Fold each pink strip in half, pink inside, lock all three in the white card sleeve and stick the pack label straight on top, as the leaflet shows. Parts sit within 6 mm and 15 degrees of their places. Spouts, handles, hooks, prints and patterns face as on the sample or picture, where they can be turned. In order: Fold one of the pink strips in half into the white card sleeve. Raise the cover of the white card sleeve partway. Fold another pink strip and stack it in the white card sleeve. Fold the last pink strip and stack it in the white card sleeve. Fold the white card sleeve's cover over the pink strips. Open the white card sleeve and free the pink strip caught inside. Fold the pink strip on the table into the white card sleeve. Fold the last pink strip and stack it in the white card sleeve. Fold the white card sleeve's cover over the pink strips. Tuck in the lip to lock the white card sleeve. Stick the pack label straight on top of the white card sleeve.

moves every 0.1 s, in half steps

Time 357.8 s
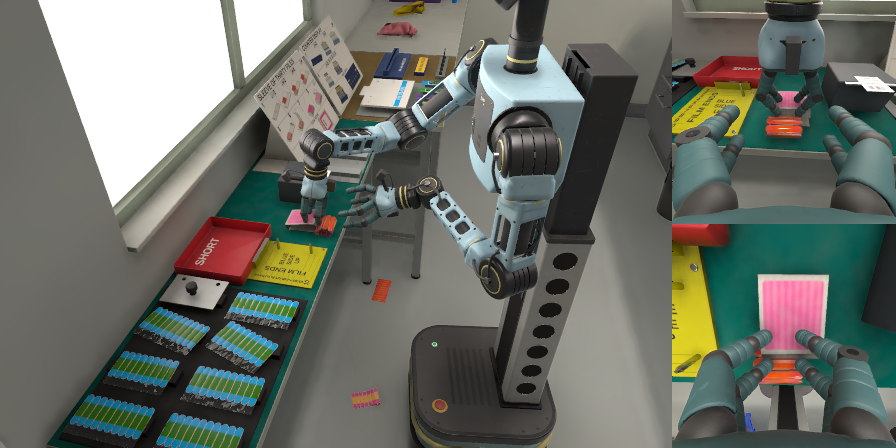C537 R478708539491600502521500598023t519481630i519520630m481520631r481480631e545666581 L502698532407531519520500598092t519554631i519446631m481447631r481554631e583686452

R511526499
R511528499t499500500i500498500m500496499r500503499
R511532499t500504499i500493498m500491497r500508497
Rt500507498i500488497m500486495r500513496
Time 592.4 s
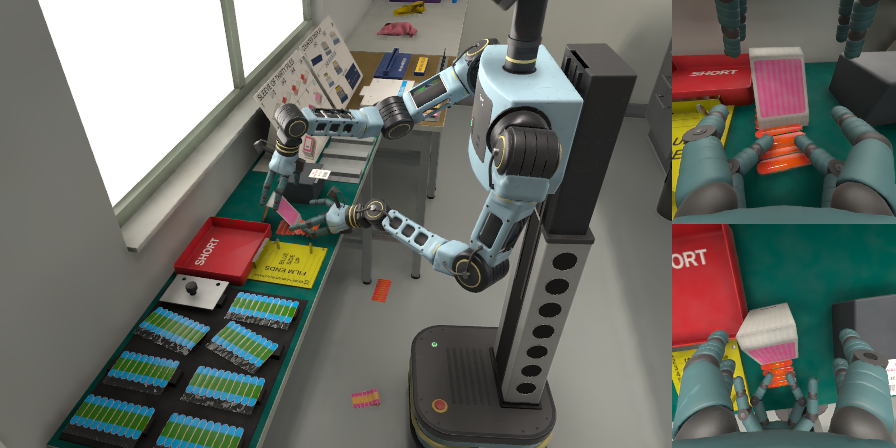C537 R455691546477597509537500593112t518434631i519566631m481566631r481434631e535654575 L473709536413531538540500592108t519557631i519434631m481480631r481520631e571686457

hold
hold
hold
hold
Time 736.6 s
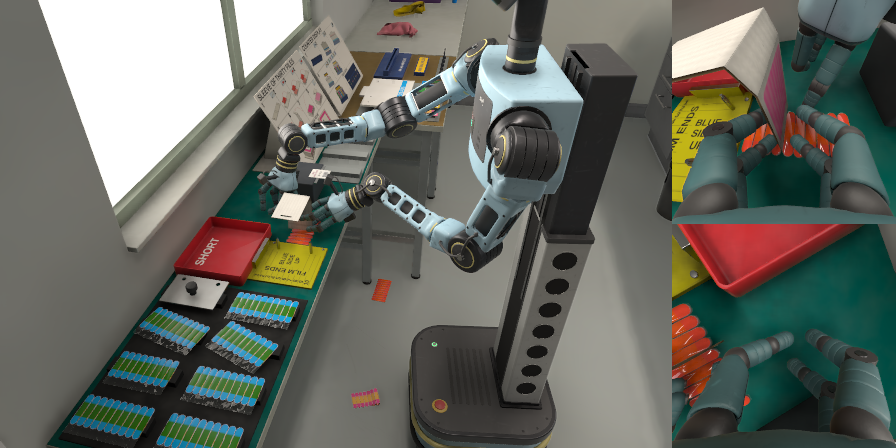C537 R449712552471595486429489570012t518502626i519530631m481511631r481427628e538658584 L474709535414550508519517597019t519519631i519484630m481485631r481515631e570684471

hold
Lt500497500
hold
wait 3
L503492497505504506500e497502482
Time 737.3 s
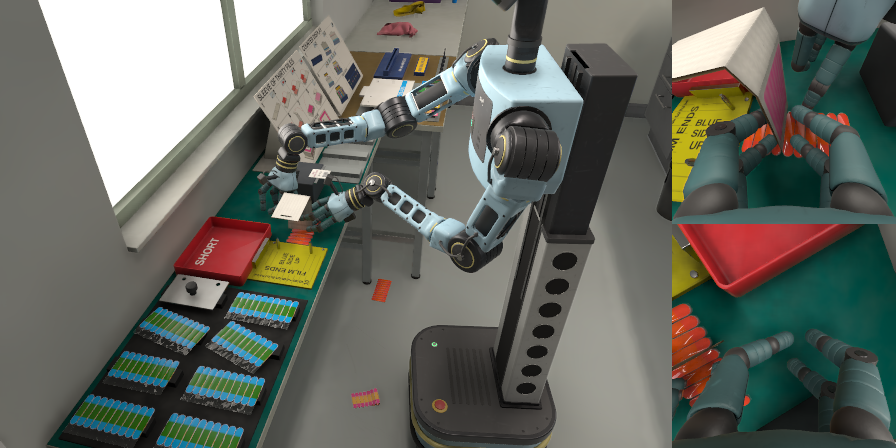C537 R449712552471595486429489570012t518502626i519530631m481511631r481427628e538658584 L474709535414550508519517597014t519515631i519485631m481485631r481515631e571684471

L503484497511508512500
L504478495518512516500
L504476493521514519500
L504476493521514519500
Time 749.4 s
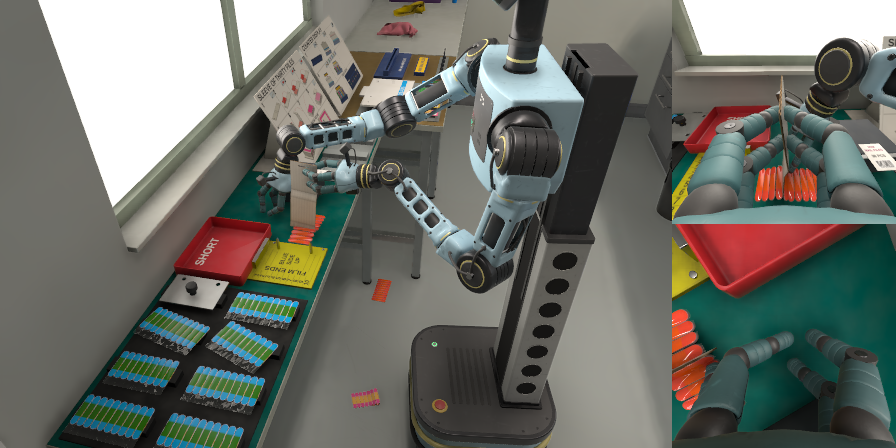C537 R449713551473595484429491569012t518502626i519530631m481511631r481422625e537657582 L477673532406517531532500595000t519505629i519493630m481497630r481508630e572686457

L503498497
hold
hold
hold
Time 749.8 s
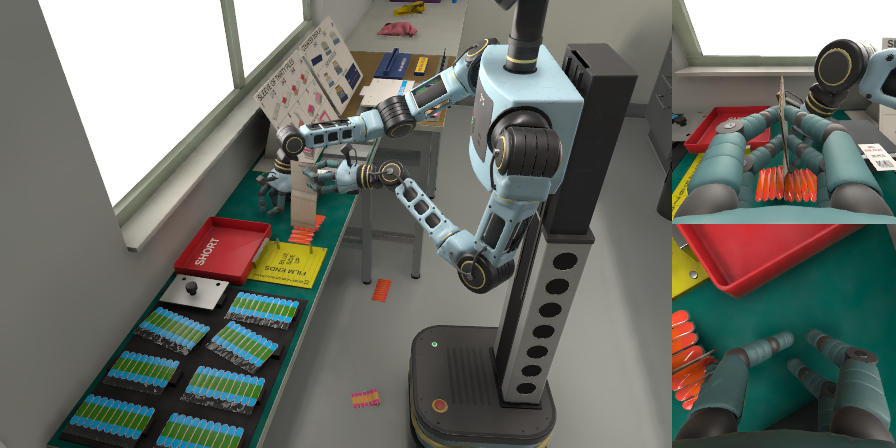C537 R449713551473595484428491569012t518502626i519530631m481511631r481421625e537657582 L478673532406516531532500595000t519505629i519493630m481497630r481508630e573686456

hold
hold
hold
hold
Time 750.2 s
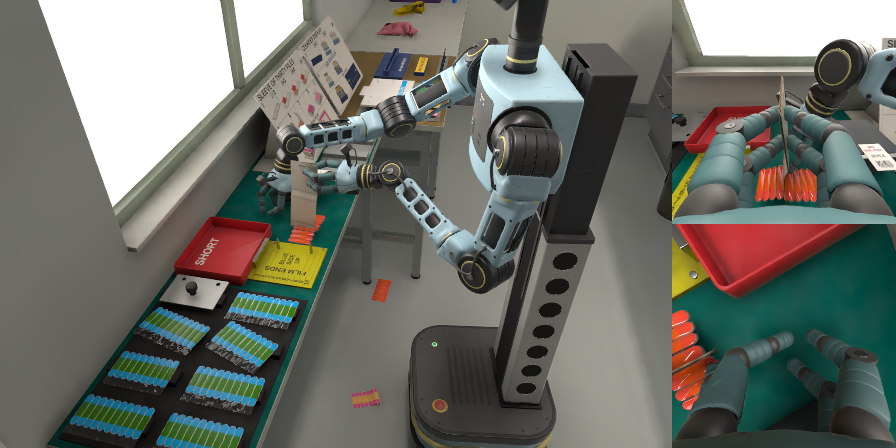C537 R449713551473595484428491569012t518502626i519530631m481511631r481421625e537657582 L478673532406516531532500595000t519505629i519493630m481497630r481508630e573686456

hold
L501500498
hold
hold
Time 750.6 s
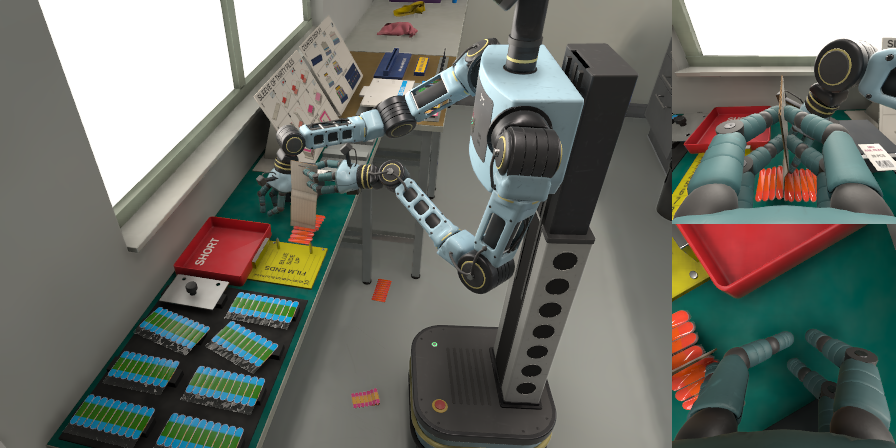C537 R449713551473595484428491569012t518502626i519530631m481511631r481421625e537657582 L478673532406516531532500595000t519505629i519493630m481497630r481508630e573686456

hold
hold
hold
hold
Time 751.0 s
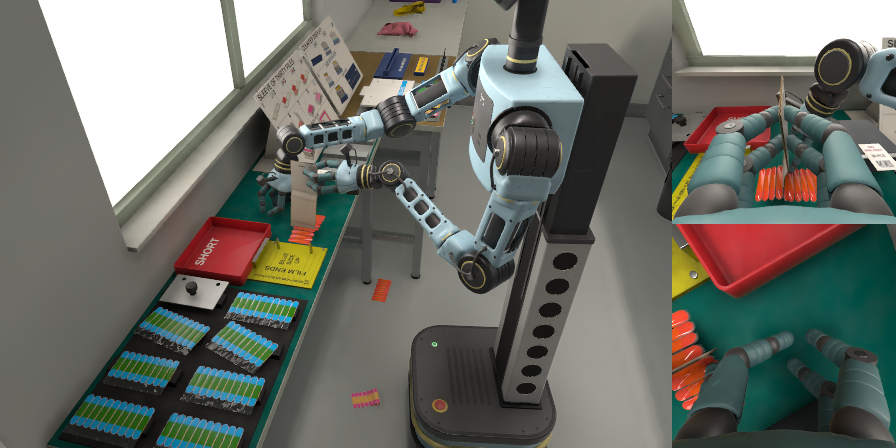C537 R449713551473595484428491569012t518502626i519530631m481511631r481421625e537657582 L478673532406516531532500595000t519505629i519493630m481497630r481508630e573686456

hold
hold
hold
hold
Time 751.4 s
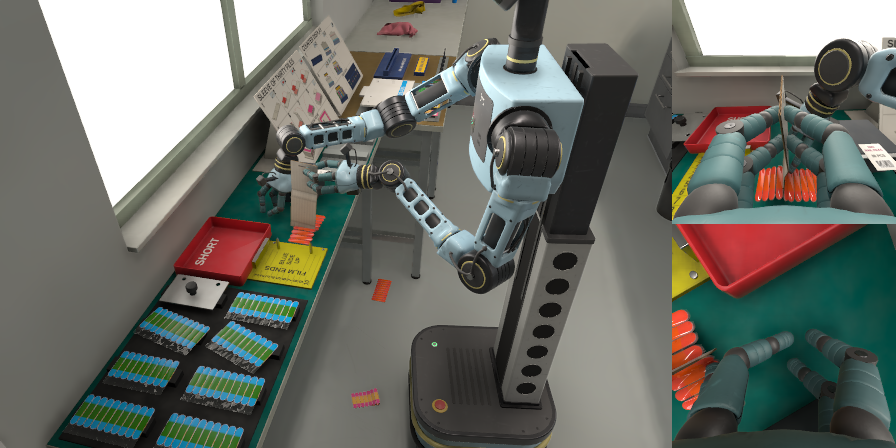C537 R449713551473595484428491569012t518502626i519530631m481511631r481421625e537657582 L478673532406516531532500595000t519505629i519493630m481497630r481508630e573686456

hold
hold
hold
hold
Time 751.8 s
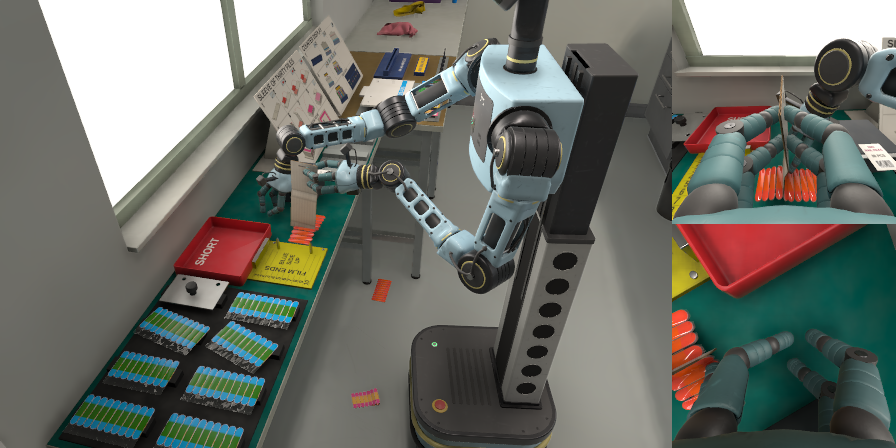C537 R449713551473595484428491569012t518502626i519530631m481511631r481421625e537657582 L478673532406516531532500595000t519505629i519494630m481497630r481508630e573686456

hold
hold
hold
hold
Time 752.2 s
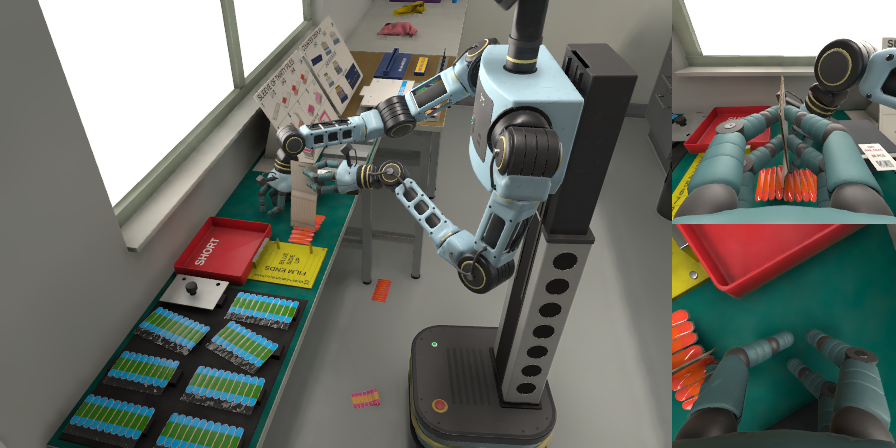C537 R449713551473595484428491569012t518502626i519530631m481511631r481421625e537657582 L478673532406516531532500595000t519505629i519494630m481497630r481508630e573686456

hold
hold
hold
Lt500476484i500540464m500536468r500460466
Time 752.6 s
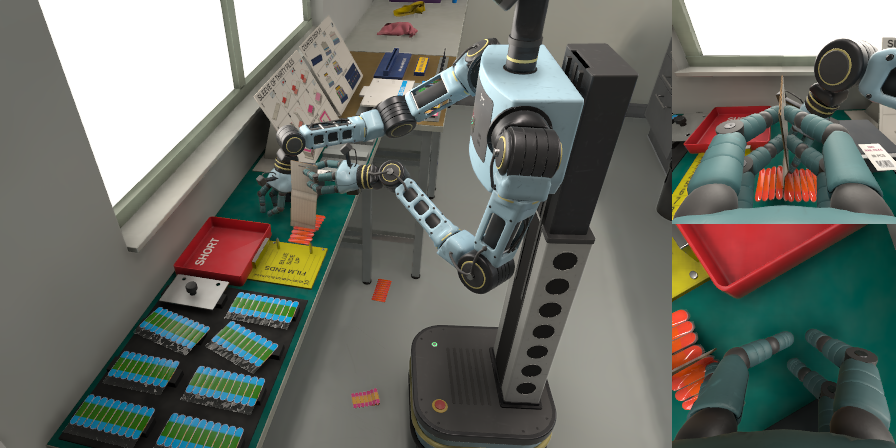C537 R449713551473595484428491569012t518502626i519530631m481511631r481421625e537657582 L478673532406516531532500595000t519505629i519494630m481497630r481508630e573686456

hold
hold
hold
hold
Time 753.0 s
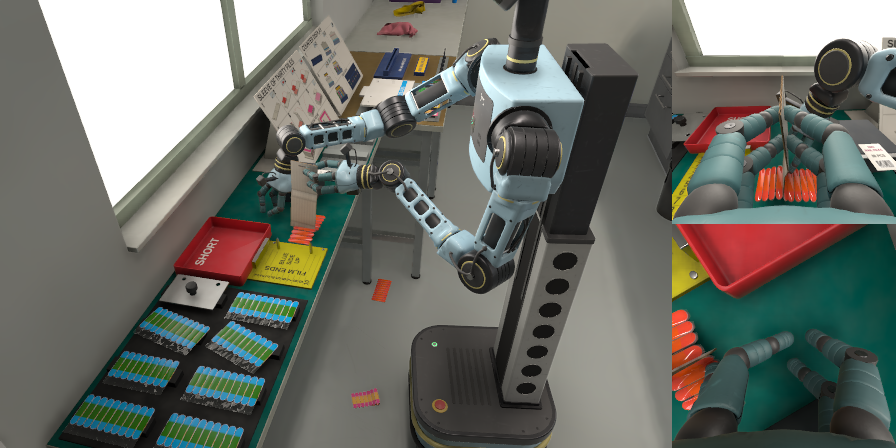C537 R449713551473595484428491569012t518502626i519530631m481511631r481421625e537657582 L478673532406516531532500595000t519505629i519494630m481497630r481508630e573686456

hold
hold
hold
hold
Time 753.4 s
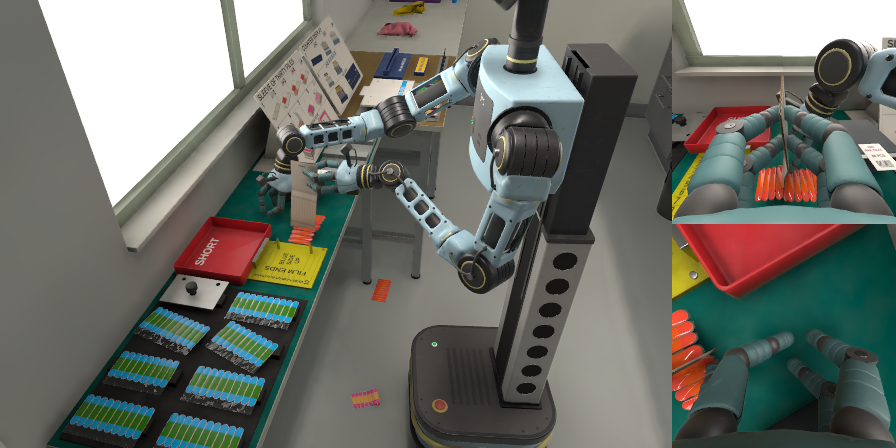C537 R449713551473595484428491569012t518502626i519530631m481511631r481421625e537657582 L478673532406516531532500595000t519505629i519494630m481497630r481508630e573686456

hold
hold
Rm500499500
hold
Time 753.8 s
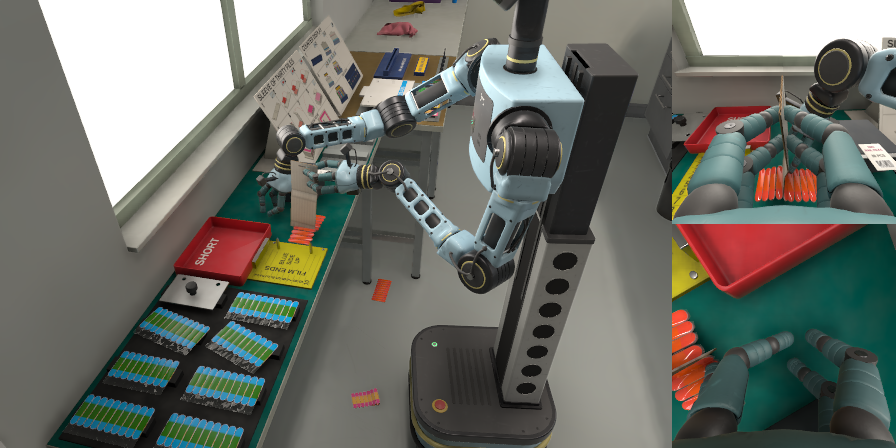C537 R449713551473595484429491569012t518502626i519530631m481511631r481421625e537657582 L478673532406516531532500595000t519505629i519494630m481497630r481508630e573686456

hold
Rm500499500
hold
Rm500499500
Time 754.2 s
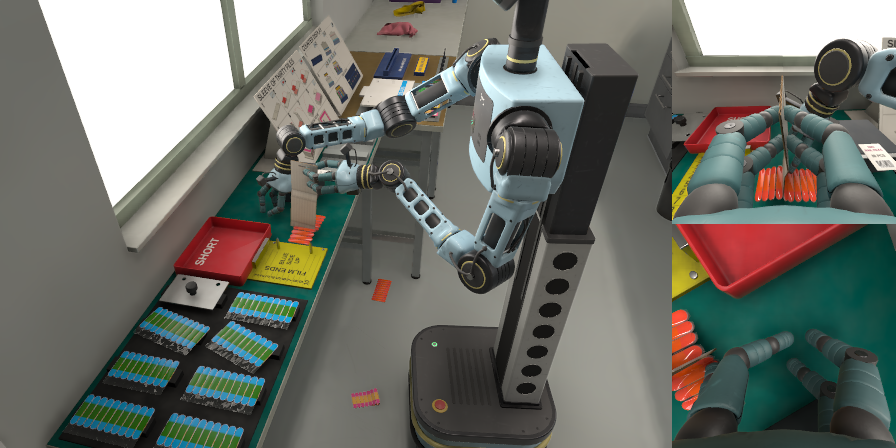C537 R449713551473595485428491569012t518502626i519530631m481511631r481421625e537657582 L478673532406516531532500595000t519505629i519494630m481497630r481508630e573686456

hold
hold
hold
hold
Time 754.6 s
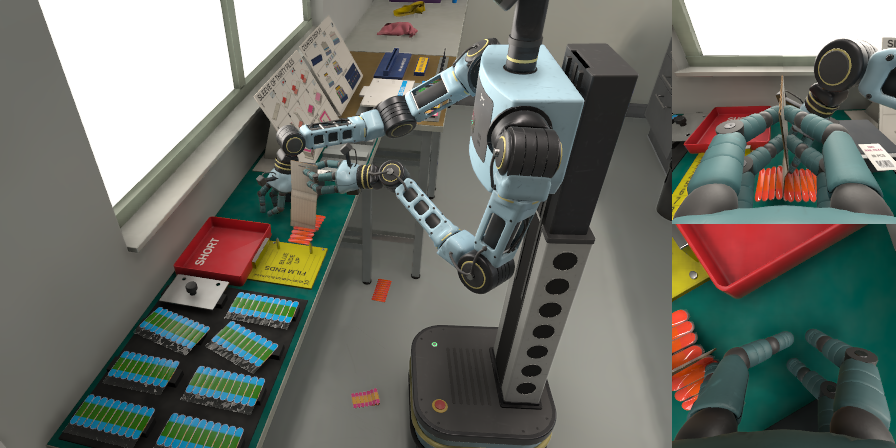C537 R449713551473595485429491569012t518502626i519530631m481511631r481421625e537657582 L478673532406516531532500595000t519505629i519494630m481497630r481508630e573686456

Rm500500499
hold
Rm500501500
hold
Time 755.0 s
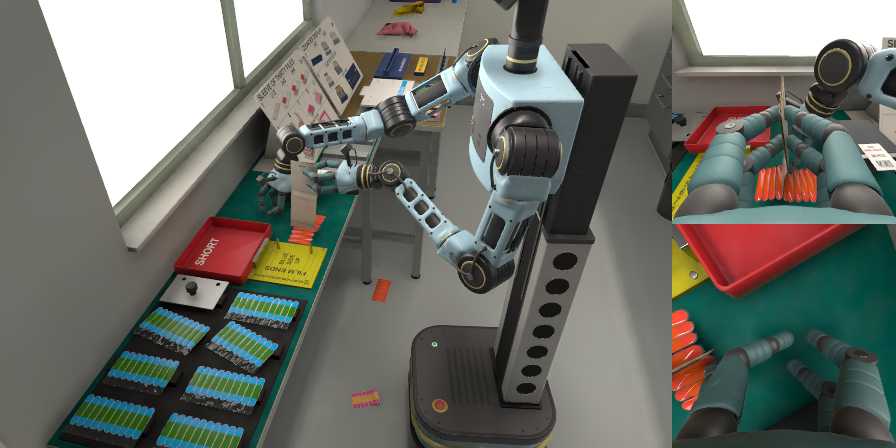C537 R449713551473595484429491569012t518502626i519530631m481511631r481421625e537657582 L478673532406516531532500595000t519505629i519494630m481497630r481508630e573686456

hold
hold
hold
hold
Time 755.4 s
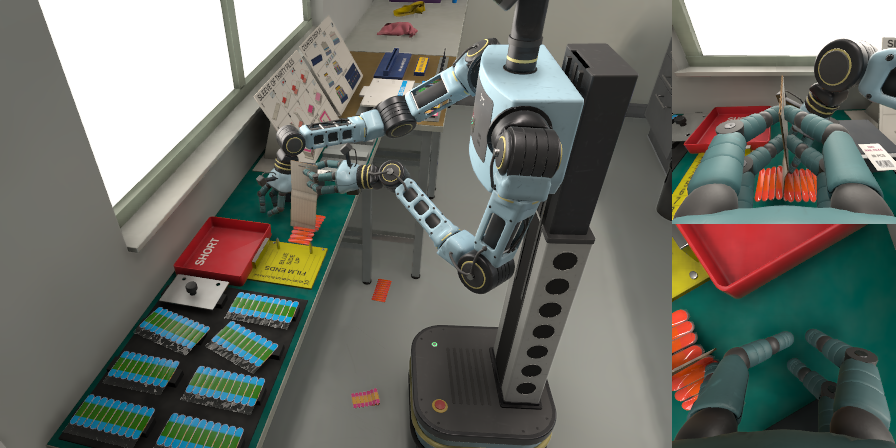C537 R449713551473595484429491569012t518502626i519530631m481511631r481421625e537657582 L478673532406516531532500595000t519505629i519494630m481497630r481508630e573686456

hold
hold
hold
hold
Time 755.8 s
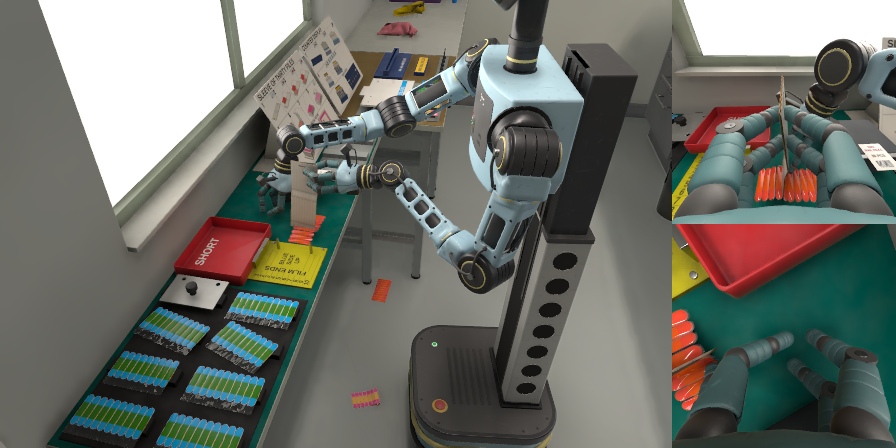C537 R449713551473595484429491569012t518502626i519530631m481511631r481421625e537657582 L478673532406516531532500595000t519505629i519494630m481497630r481508630e573686456

hold
hold
hold
hold
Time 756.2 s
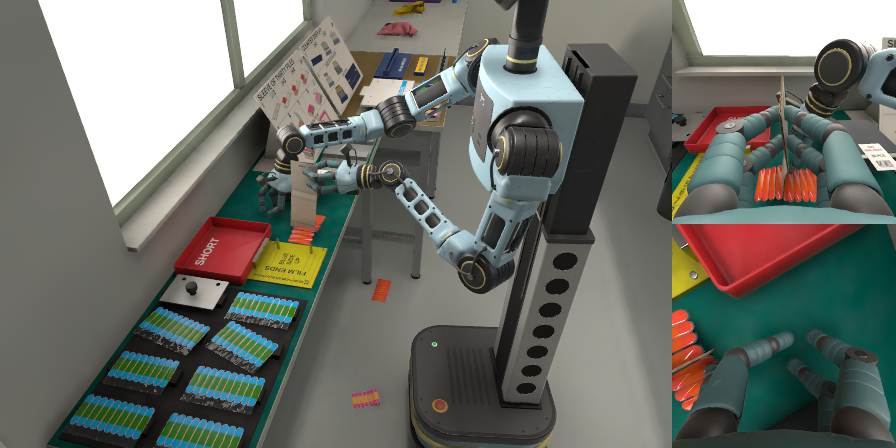C537 R449713551473595484429491569012t518502626i519530631m481511631r481421625e537657582 L478673532406516531532500595000t519505629i519494630m481497630r481508630e573686456

hold
hold
hold
hold
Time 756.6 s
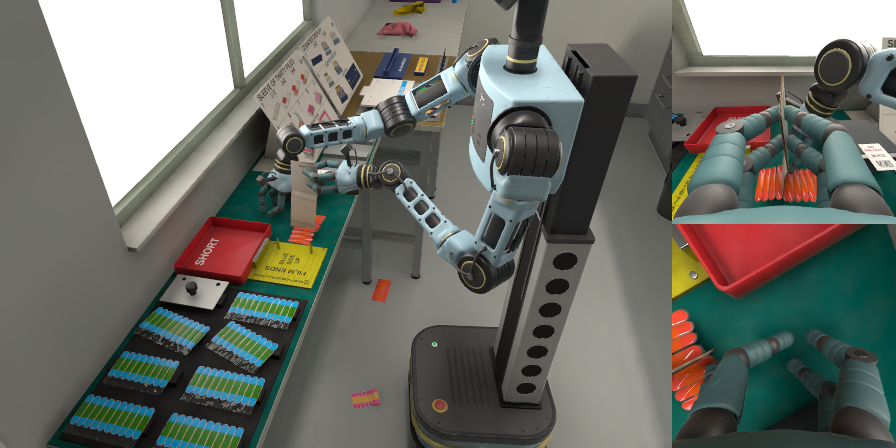C537 R449713551473595484429491569012t518502626i519530631m481511631r481421625e537657582 L478673532406516531532500595000t519505629i519494630m481497630r481508630e573686456

hold
Li500540463r500460465
hold
Rm500499500
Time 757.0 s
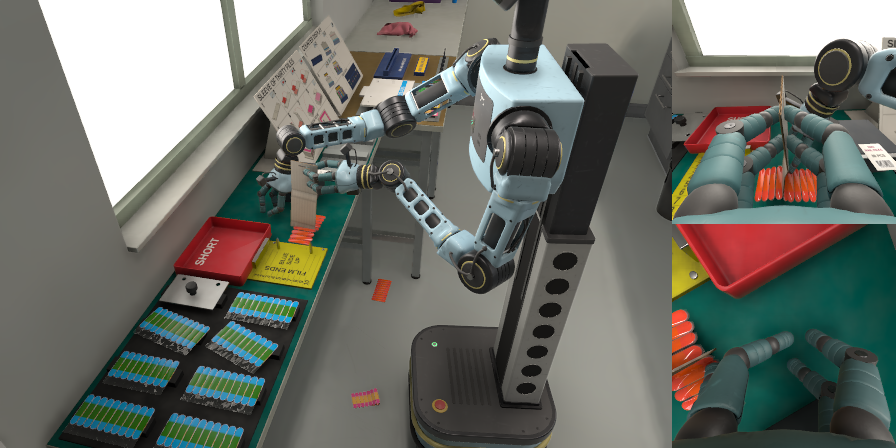C537 R449713551473595484429491569012t518502626i519530631m481511631r481421625e537657582 L478673532406516531532500595000t519505629i519494630m481497630r481508630e573686456

hold
Rm500499501
hold
hold
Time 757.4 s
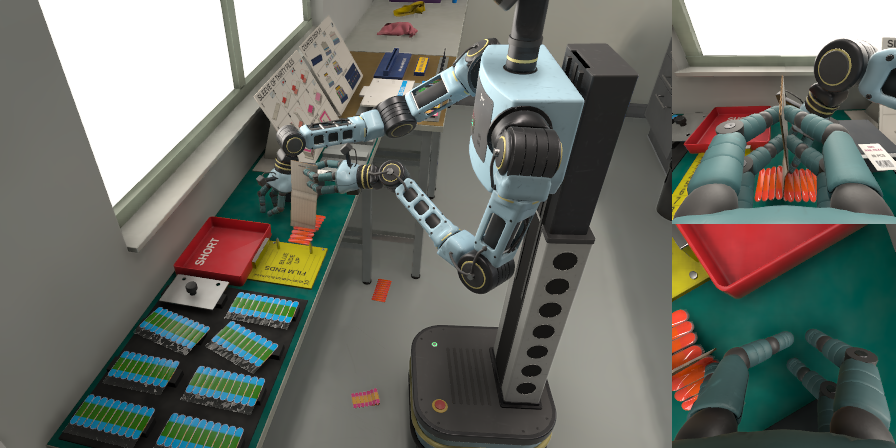C537 R449713551472595485429490569012t518502626i519530631m481511631r481421625e537657582 L478673532406516531532500595000t519505629i519494630m481497630r481508630e573686456

Rm500499500
hold
Rm500500499
hold
